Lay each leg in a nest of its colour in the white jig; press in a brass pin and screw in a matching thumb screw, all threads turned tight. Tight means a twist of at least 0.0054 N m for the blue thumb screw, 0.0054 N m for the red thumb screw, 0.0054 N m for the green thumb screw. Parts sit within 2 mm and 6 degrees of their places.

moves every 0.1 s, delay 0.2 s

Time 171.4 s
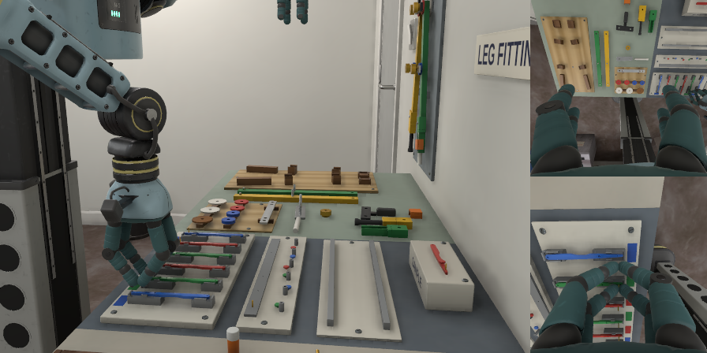C513 R455573412500600500401500514000t519493630i519507630m481508630r481492630e411470373 L512480519500600500488500401112t519566631i519434631m481434631r481566631e482439589

R500500501
hold
R500499501
R500499501
R501499501
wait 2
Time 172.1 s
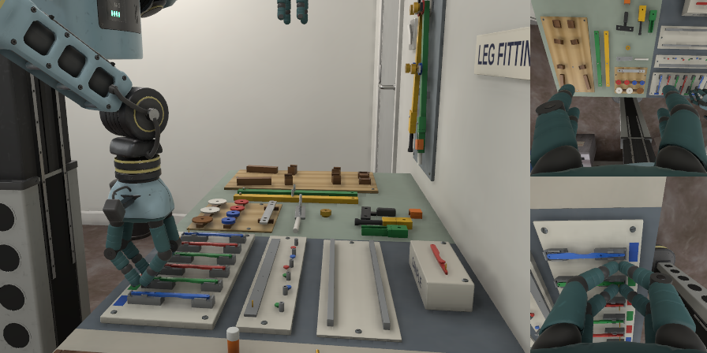C513 R456573412500600500401500514000t519493630i519507630m481508630r481492630e411470373 L512480519500600500488500401112t519566631i519434631m481434631r481566631e482439589

hold
hold
R500498501
R500496500500501500500
R500496500500509500500
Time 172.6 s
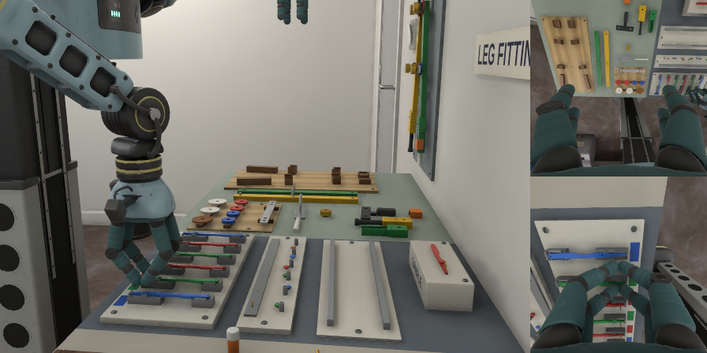C513 R456573412500600500401500514000t519493630i519507630m481508630r481492630e412470373 L512480519500600500488500401112t519566631i519434631m481434631r481566631e482439589

R500497500500519500500
R500499501500526500500
R500499501500529500500
R500499501500529500500
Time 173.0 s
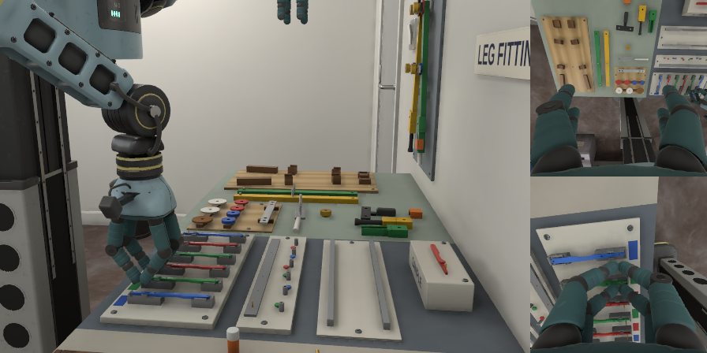C513 R457572412500600501405500530000t519493630i519507630m481508630r481492630e411470373 L512480519500600500488500401112t519566631i519434631m481434631r481566631e482439589

R500499501500528501500
R499499501500520501500
hold
hold
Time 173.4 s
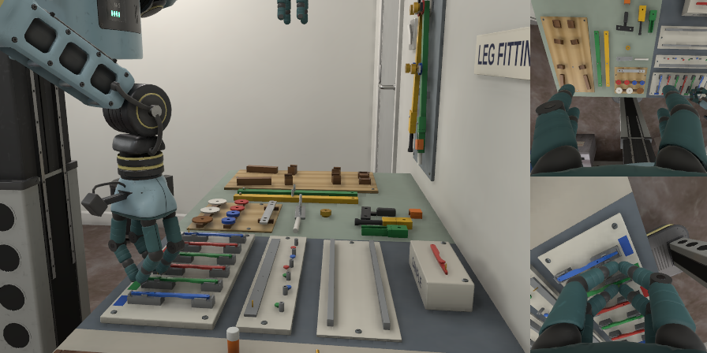C513 R457572412499600501419499559000t519493630i519507630m481508630r481492630e411470373 L512480519500600500488500401112t519566631i519434631m481434631r481566631e482439589

hold
hold
R499501501499500499500
R499503502
R499503502
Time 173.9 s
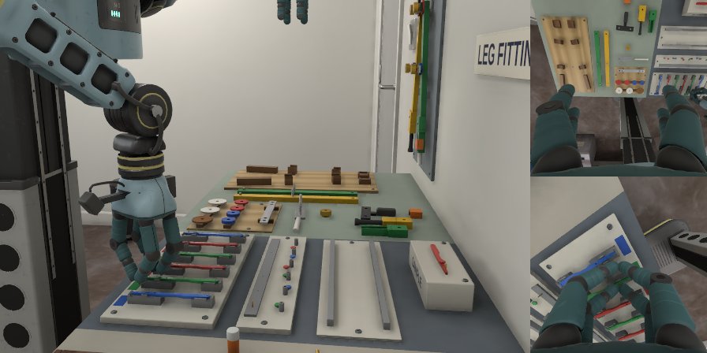C513 R457572412499600501421499561000t519493630i519507630m481508630r481492630e411470373 L512480519500600500488500401112t519566631i519434631m481434631r481566631e482439589

R499503501
R498501501
hold
R497500502
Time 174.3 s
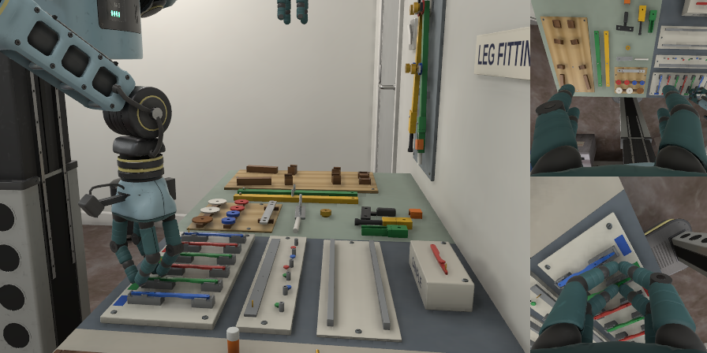C513 R457573412500600500421500561000t519493630i519507630m481508630r481492630e412470373 L512480519500600500488500401112t519566631i519434631m481434631r481566631e482439589

hold
R498500502
R498500502
R498500502
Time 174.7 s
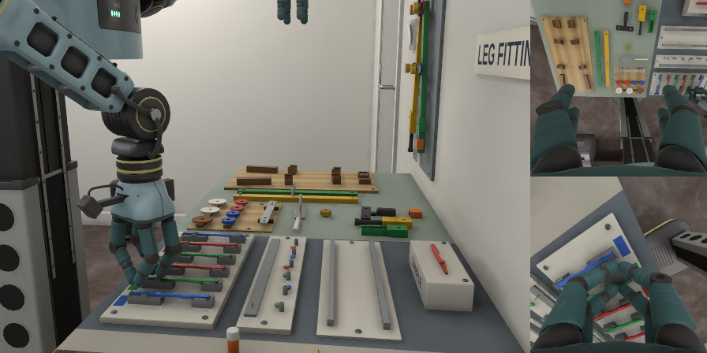C513 R456573412500600500421500561000t519493630i519507630m481508630r481492630e412470373 L512480519500600500488500401112t519566631i519434631m481434631r481566631e482439589

R497499502500499500500
R498499501500493500500
R499500500500486500500
R500500500500480500500
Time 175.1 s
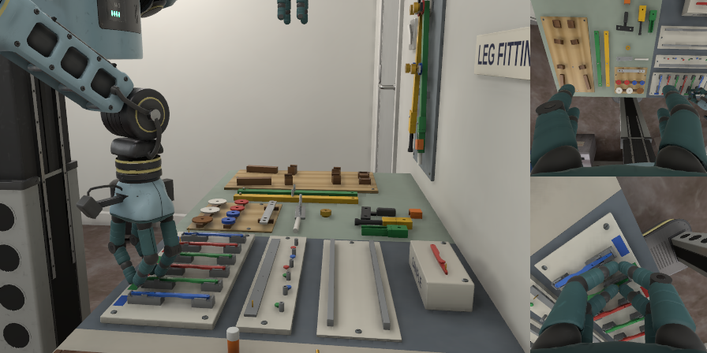C513 R456573413500600500420500561000t519493630i519507630m481508630r481492630e412470373 L512480519500600500488500401112t519566631i519434631m481434631r481566631e482439589

R500500500500478500500
R500499499500478500500
R500499499500478500500
R501500499500478500500
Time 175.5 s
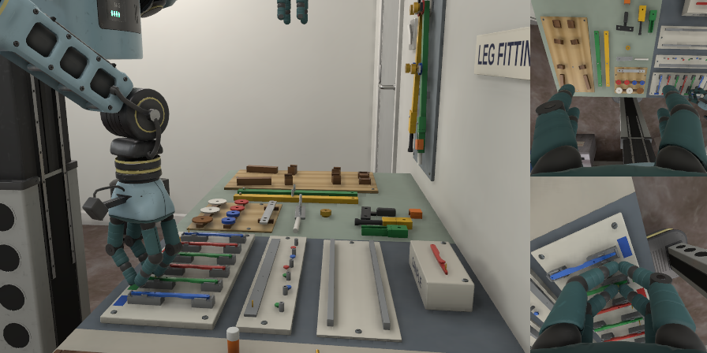C513 R456573412500600500409500542000t519493630i519507630m481508630r481492630e412470373 L512480519500600500488500401112t519566631i519434631m481434631r481566631e482439589

R501500500500479500500
R500500500500485500500
hold
hold
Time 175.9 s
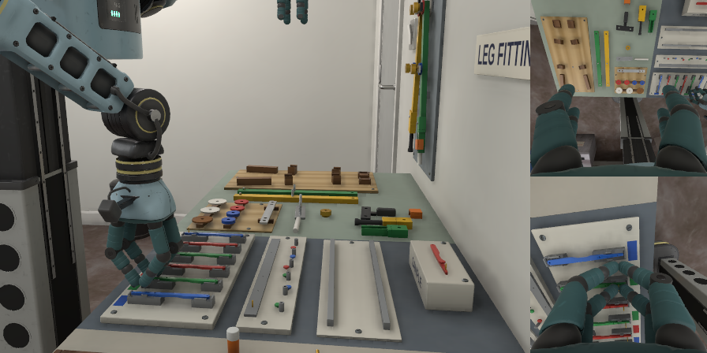C513 R456574412499600500401499516000t519493630i519507630m481508630r481492630e412470373 L512480519500600500488500401112t519566631i519434631m481434631r481566631e482439589

R498499501
hold
R498500501
R498500501
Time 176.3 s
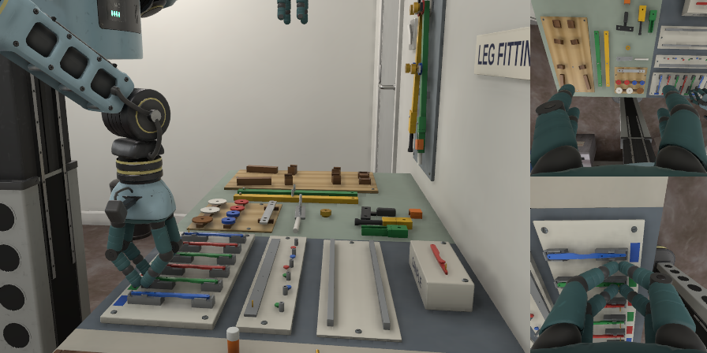C513 R456573412499600500401499513000t519493630i519507630m481508630r481492630e412470373 L512480519500600500488500401112t519566631i519434631m481434631r481566631e482439589

hold
R498499501
R498499501
hold
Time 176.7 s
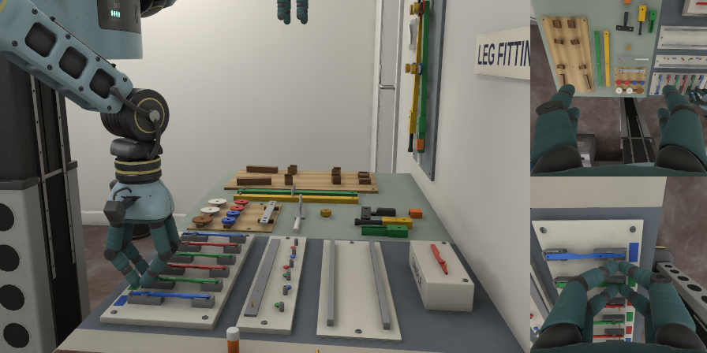C513 R456574412500600500401499513000t519493630i519507630m481508630r481492630e411470373 L512480519500600500488500401112t519566631i519434631m481434631r481566631e482439589

R498500501
hold
hold
hold
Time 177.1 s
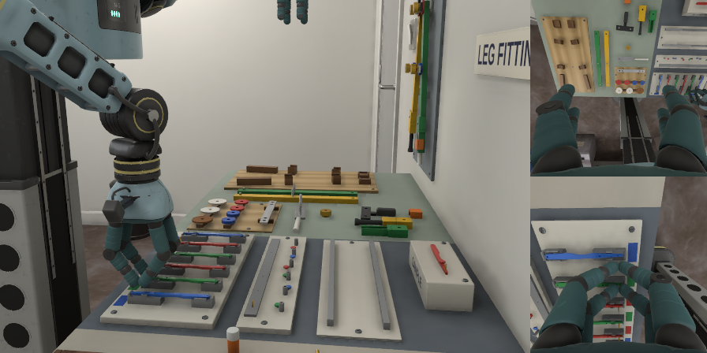C513 R455574412500600500401499513000t519493630i519507630m481508630r481492630e411470373 L512480519500600500488500401112t519566631i519434631m481434631r481566631e482439589

hold
hold
R500499501
hold
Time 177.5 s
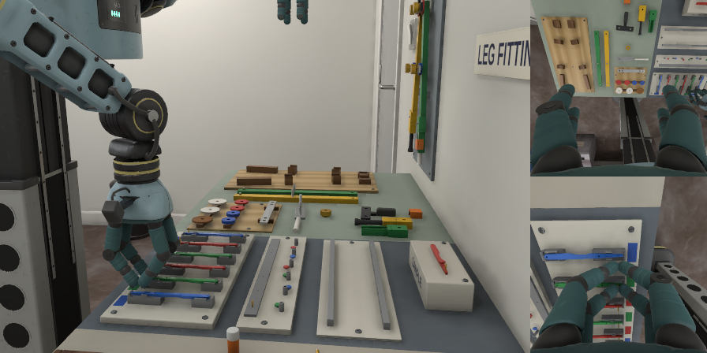C513 R455574412499600500401499513000t519493630i519507630m481508630r481492630e411470373 L512480519500600500488500401112t519566631i519434631m481434631r481566631e482439589

hold
R500499501
R501499501
hold
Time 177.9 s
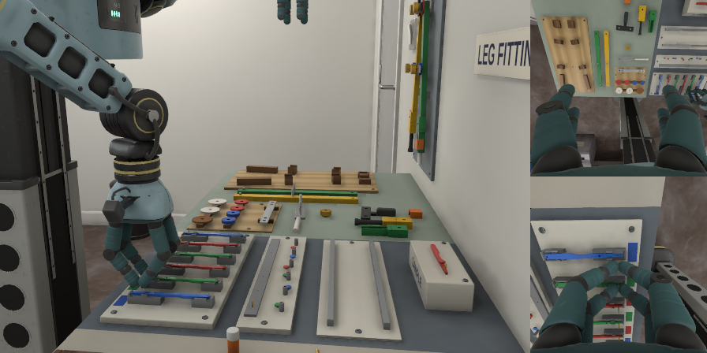C513 R455574412499600500401499513000t519493630i519507630m481508630r481492630e411470373 L512480519500600500488500401112t519566631i519434631m481434631r481566631e482439589

hold
R500500500
R500500500
R501500501
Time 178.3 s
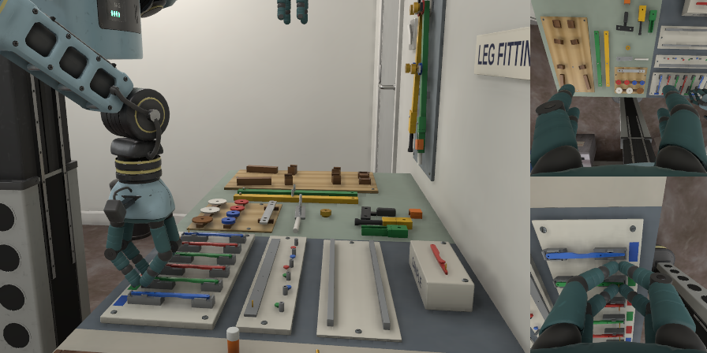C513 R456573412499600500401499513000t519493630i519507630m481508630r481492630e412470373 L512480519500600500488500401112t519566631i519434631m481434631r481566631e482439589

hold
hold
hold
R499499500
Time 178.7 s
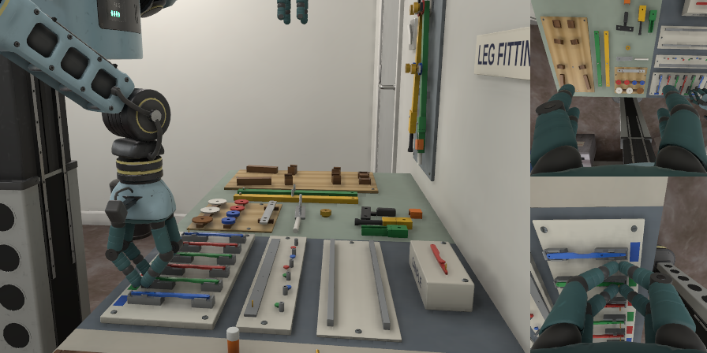C513 R456574412499600500401499513000t519493630i519507630m481508630r481492630e412470373 L512480519500600500488500401112t519566631i519434631m481434631r481566631e482439589

hold
R498499501
hold
R497500501
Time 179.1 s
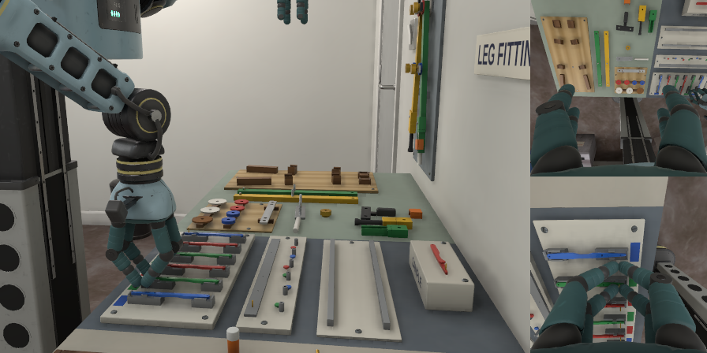C513 R456574412500600500401499513000t519493630i519507630m481508630r481492630e412470373 L512480519500600500488500401112t519566631i519434631m481434631r481566631e482439589

R497500501
R497499501
hold
R498499501
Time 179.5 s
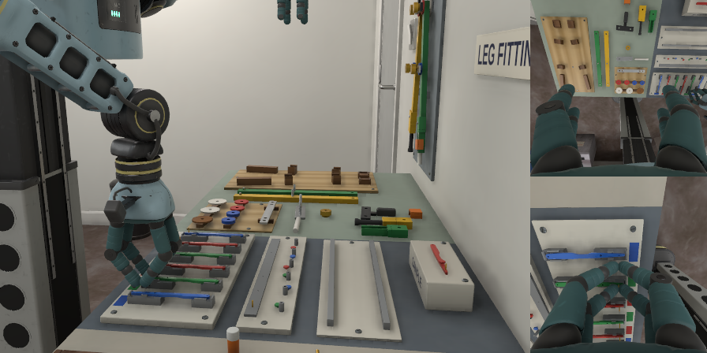C513 R456574412500600500401499513000t519493630i519507630m481508630r481492630e412470373 L512480519500600500488500401112t519566631i519434631m481434631r481566631e482439589

hold
hold
hold
R500500501
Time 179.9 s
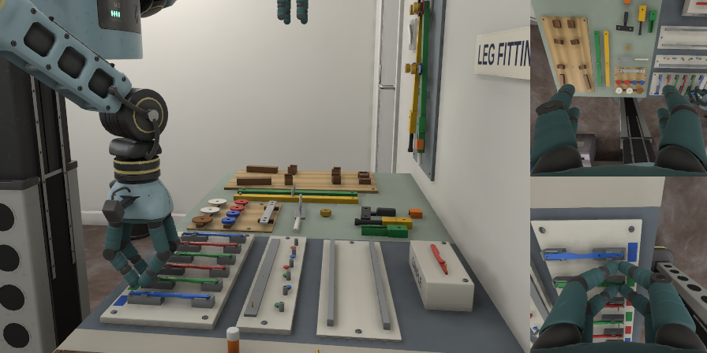C513 R455574412500600500401499513000t519493630i519507630m481508630r481492630e411470373 L512480519500600500488500401112t519566631i519434631m481434631r481566631e482439589

R501499501
hold
hold
Rt500500501i500499500m500499500r500501500
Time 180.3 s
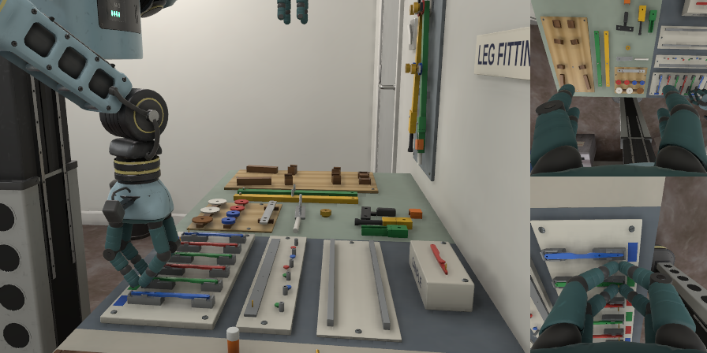C513 R456574412499600500401499513000t519493630i519507630m481508630r481492630e412470373 L512480519500600500488500401112t519566631i519434631m481434631r481566631e482439589

Rt500497500i500503500m500502500r500498500
Rt500495501i500505501m500504501r500496501
Rt500496500r500496500
hold
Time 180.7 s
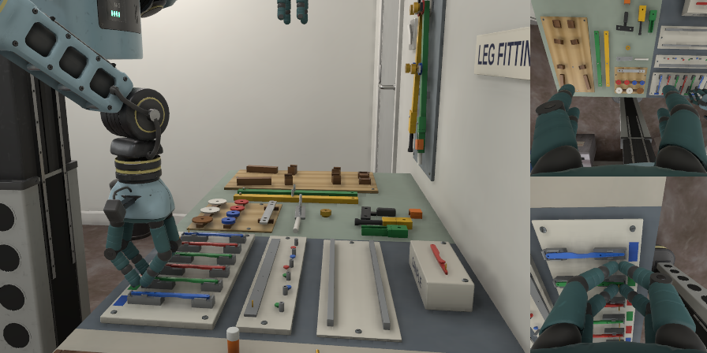C513 R456573412499600500401499513000t519492631i519508631m481509630r481491631e412470373 L512480519500600500488500401112t519566631i519434631m481434631r481566631e482439589

Rt500499500m500502500
Ri500501500
hold
R498495501
R496490501
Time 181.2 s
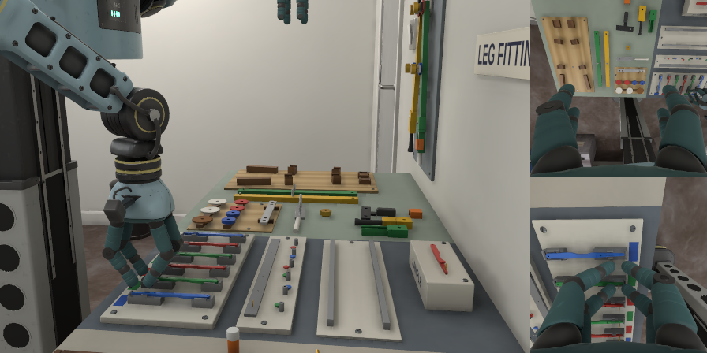C513 R456573412499600500401499513007t519488631i519512631m481512631r481488631e412470373 L512480519500600500488500401112t519566631i519434631m481434631r481566631e482439589

R492490501
R489493501
R490496501
hold
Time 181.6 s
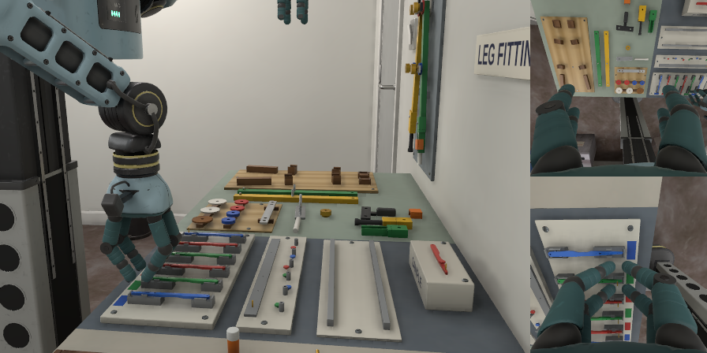C513 R454571412500600500401500514007t519488631i519512631m481512631r481488631e409469372 L512480519500600500488500401112t519566631i519434631m481434631r481566631e482439589

hold
hold
hold
R499501500
R499503499
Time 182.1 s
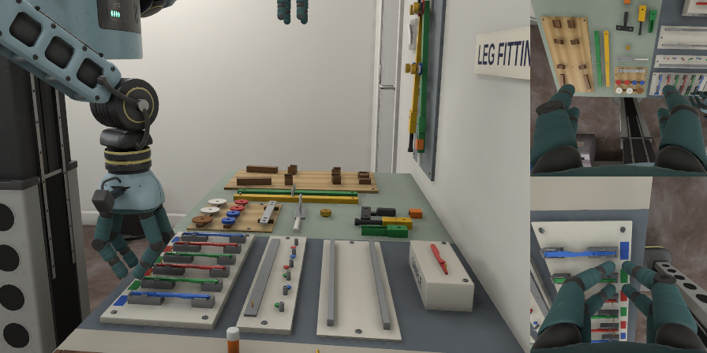C513 R453570412500600500401499513007t519488631i519512631m481512631r481488631e408468373 L513480519500600500488500401112t519566631i519434631m481434631r481566631e483439589

R499504499
R500504499
R501503499
R501504499r500499501
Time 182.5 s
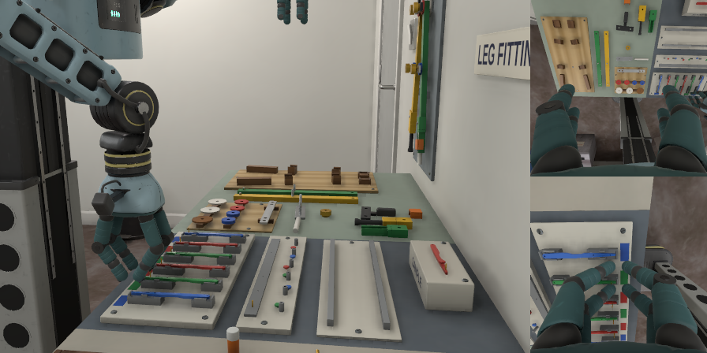C513 R453571412500600500401500513007t519488631i519512631m481512631r481489630e408468372 L512480519500600500488500401112t519566631i519434631m481434631r481566631e482439589

R500504500
R499504500r500497502
hold
Rr500494503
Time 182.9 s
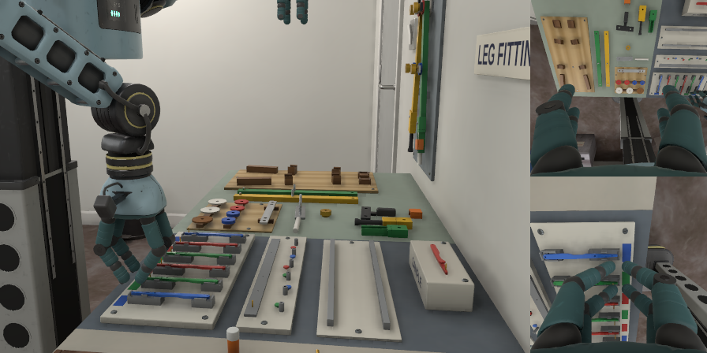C513 R453572412500600501401500513007t519488631i519512631m481512631r481492629e409469373 L512480520500600500488500401112t519566631i519434631m481434631r481566631e483439589

Rr500493504
hold
Rr500492504
Rr500491505
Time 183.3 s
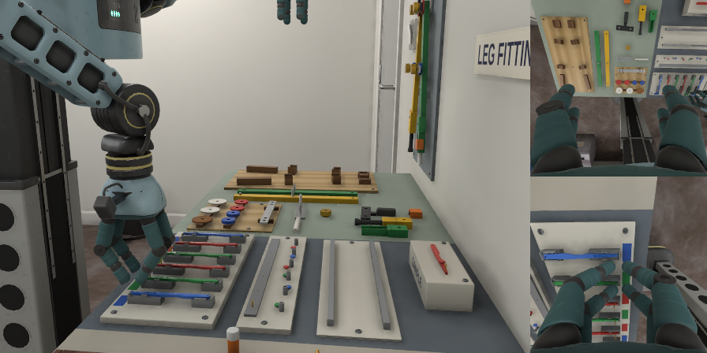C513 R453572412500600501401500513007t519488631i519512631m481512631r481492629e408469373 L512480520500600500488500401112t519566631i519434631m481434631r481566631e483439589

R498504499
R498505499r500490505
R498506499r500489505
R498507499r500488505
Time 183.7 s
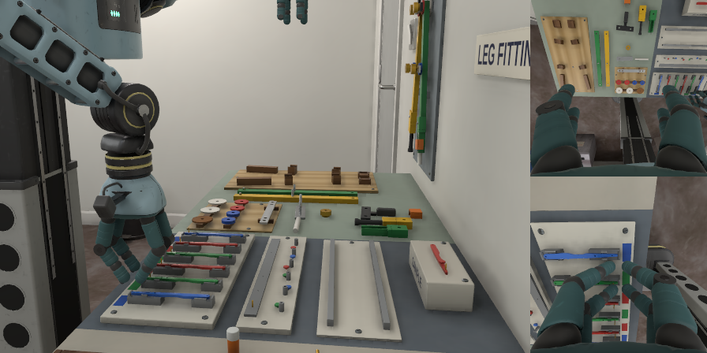C513 R453572412500600501401500513007t519488631i519512631m481512631r481492630e408468372 L512480520500600500488500401112t519566631i519434631m481434631r481566631e483439588

R498508499r500487505
Rr500486505
Rr500485505
Rr500484506
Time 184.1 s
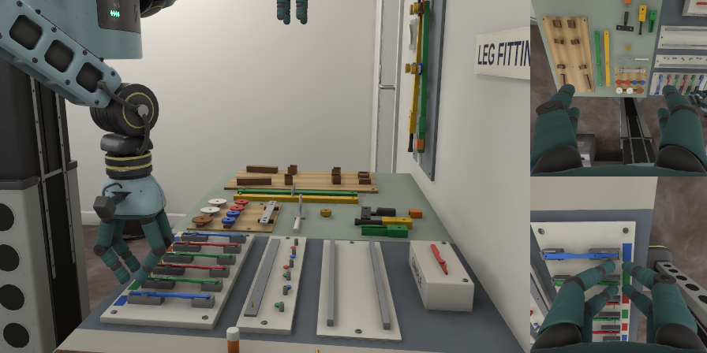C513 R453572412501600501401501513007t519488631i519512631m481512631r481492629e408468372 L512480520500600500488500401112t519566631i519434631m481434631r481566631e483439588

Rr500483506
hold
Rr500482506
Rr500481506
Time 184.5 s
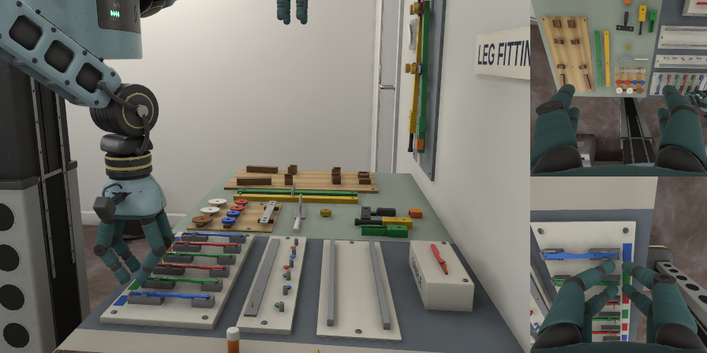C513 R453572412501600501401501513007t519488631i519512631m481512631r481492629e408468373 L512480520500600500488500401112t519566631i519434631m481434631r481566631e483439588

R497509499
Rr500482506
R497510498r500482507
R497510498r500481507
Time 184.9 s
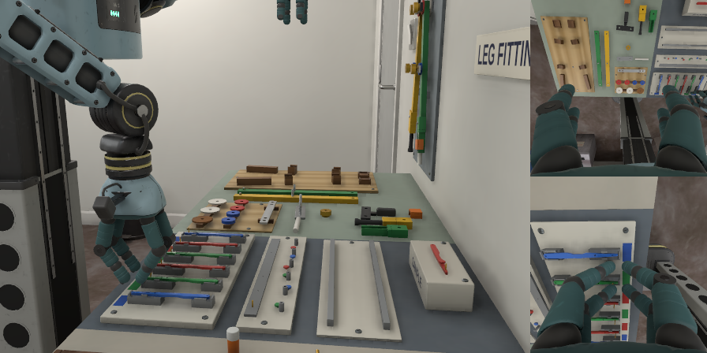C513 R453572412501600501401501513007t519488631i519512631m481512631r481489630e408468373 L512480520500600500488500401112t519566631i519434631m481434631r481566631e483439588

hold
hold
R498508499r500481507
R498505500r500480507
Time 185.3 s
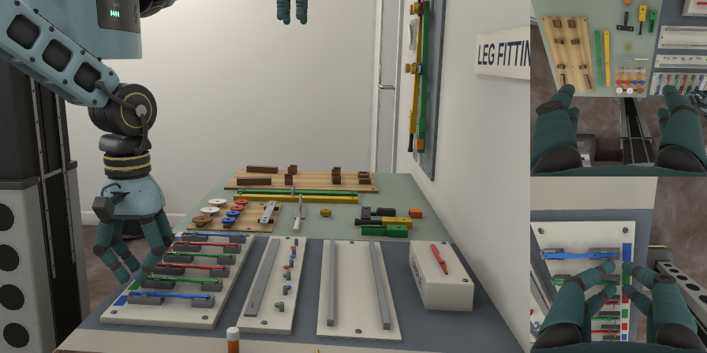C513 R453572412501600502401501513007t519488631i519512631m481512631r481489630e408468373 L512480520500600500488500401112t519566631i519434631m481434631r481566631e483439588

R498502500
R498500501
R498496502r500497500
R499492502r500511496
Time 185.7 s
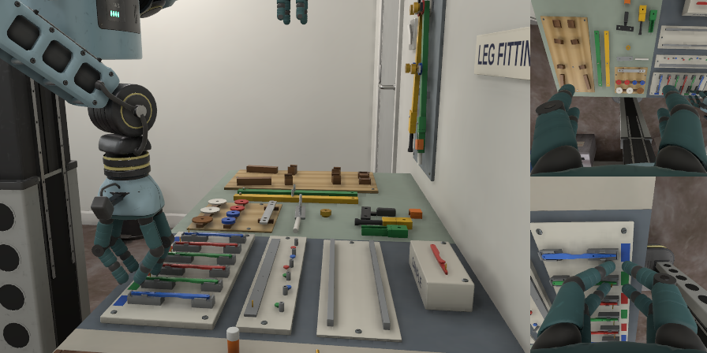C513 R453572412500600501401500513007t519488631i519512631m481512631r481472637e408469373 L513480519500600500488500401112t519566631i519434631m481434631r481566631e483439588

R505490498r500515495
R515490494r500512496
R531492486r500507497
R544496481
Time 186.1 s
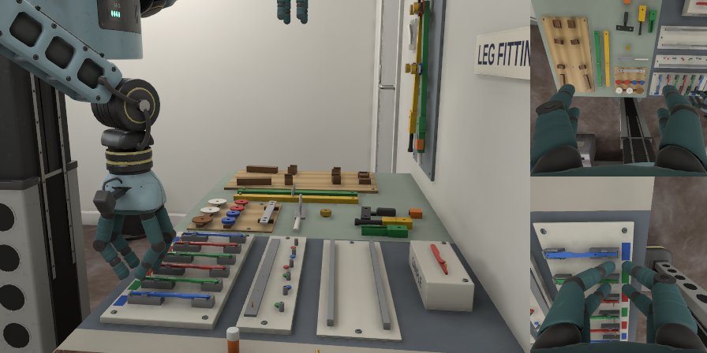C513 R456569411500600500401499513007t519488631i519512631m481512631r481486632e408468372 L512480520500600500488500401112t519566631i519434631m481434631r481566631e482439589

R553499477
R556501476
R557503475
R556505476
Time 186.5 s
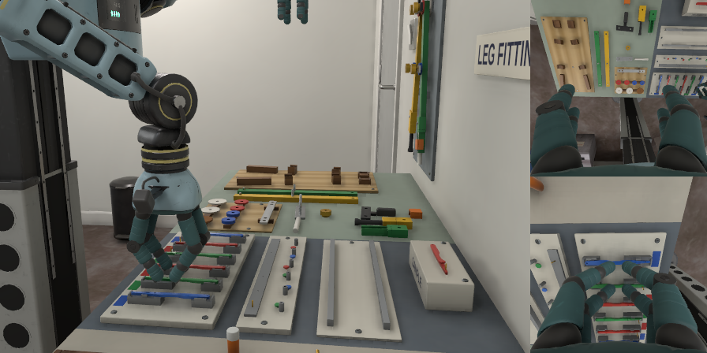C513 R471569404499600501401499513007t519488631i519512631m481512631r481488631e416471373 L513480519500600500488500401112t519566631i519434631m481434631r481566631e483439588

R551509478e537509508
R542512482
R528515487
R514516493
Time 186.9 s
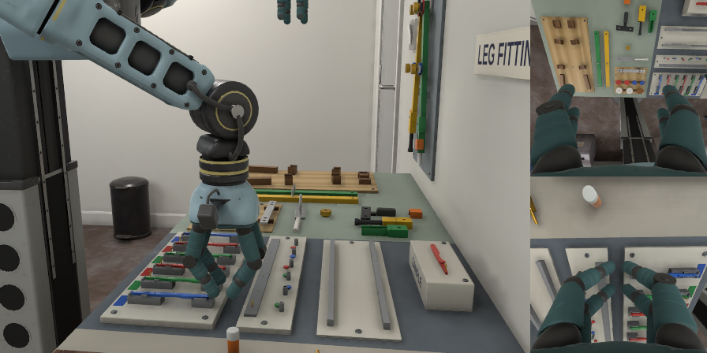C513 R489572396499600501401499513007t519488631i519512631m481512631r481488631e429475376 L512480519500600500488500401112t519566631i519434631m481434631r481566631e482439589

R504512498
R500506500
hold
hold
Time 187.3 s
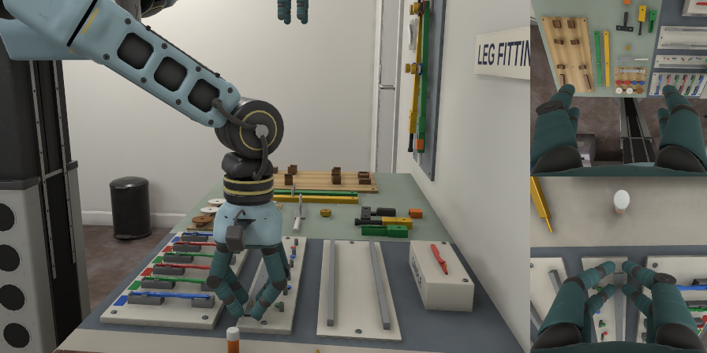C513 R493576394499600500401499513007t519488631i519512631m481512631r481488631e433477377 L512480519500600500488500401112t519566631i519434631m481434631r481566631e482439589

hold
R499501501
R499502502
hold
hold
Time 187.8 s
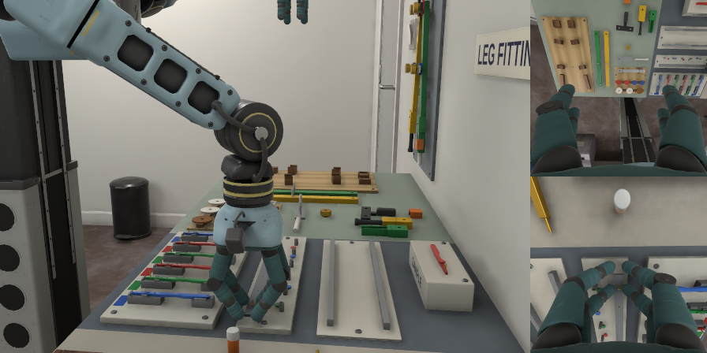C513 R493577395499600500401499513007t519488631i519512631m481512631r481488631e433477377 L512480519500600500488500401112t519566631i519434631m481434631r481566631e482439589

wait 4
R500499500
hold
hold
R499499501
R499499501499500499500
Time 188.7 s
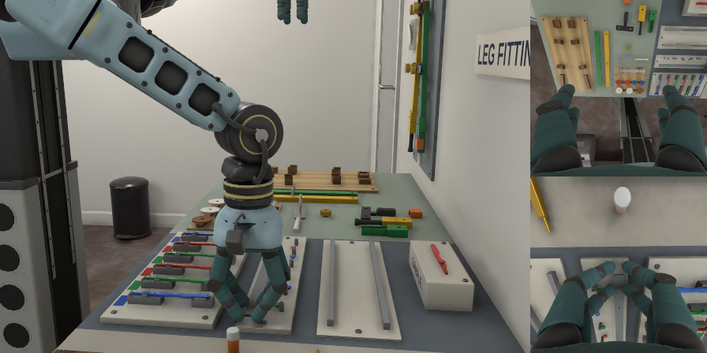C513 R493577395499600500401499513007t519488631i519512631m481512631r481488631e433477377 L512480519500600500488500401112t519566631i519434631m481434631r481566631e482439589

hold
R499499501
hold
hold
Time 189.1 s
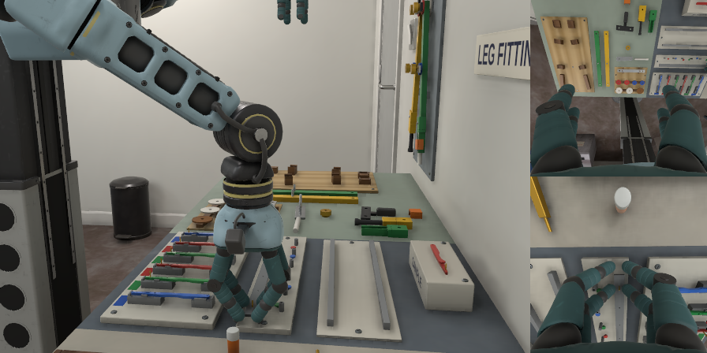C513 R493577395500600500401500513007t519488631i519512631m481512631r481488631e433477377 L512480519500600500488500401112t519566631i519434631m481434631r481566631e482439589

Rt500505500i500495500m500495500r500505500
hold
Rt500505500i500494500r500505500
Rt500504500i500495500m500495500r500505500
Rt500502499i500497499m500498499r500503499
Ri500497498m500497499
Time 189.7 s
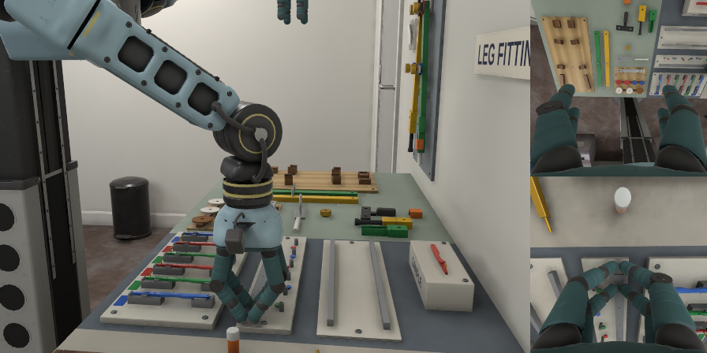C513 R493577395500600500401500513000t519493631i519507631m481508631r481492631e433477377 L512480519500600500488500401112t519566631i519434631m481434631r481566631e482439589

Rm500497498
hold
hold
hold
